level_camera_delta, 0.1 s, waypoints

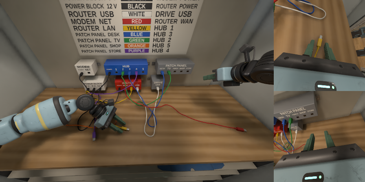R 350 252 398, -8 64 77, 100 1 9, 34. L -77 456 259, 70 70 -17, -23 -1 -97, 34. Base. Head 0 40. Camera 476, 0 64 76, 100 0 0

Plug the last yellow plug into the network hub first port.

R500500500 L500501501 B500500500 E500498
